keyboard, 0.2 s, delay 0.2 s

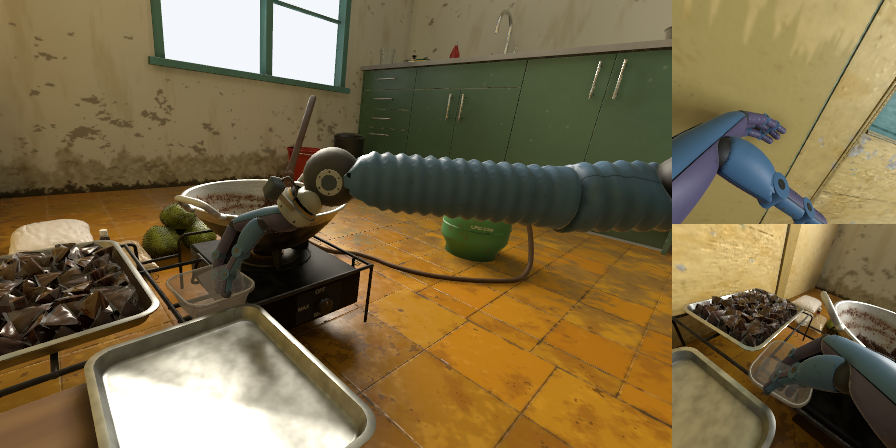R -147 263 453, -29 88 -36, -78 0 63, 0, tips 23 36 144, 23 52 143, 6 51 142, -11 50 137. L -178 -79 -9, -80 35 48, 54 11 83, 116, tips 15 27 139, 23 -111 142, 6 -111 142, -11 -111 137. Camera 487, 2 31 95, 100 -8 0

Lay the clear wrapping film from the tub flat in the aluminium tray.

R> d1 r14 s2 i2 j1
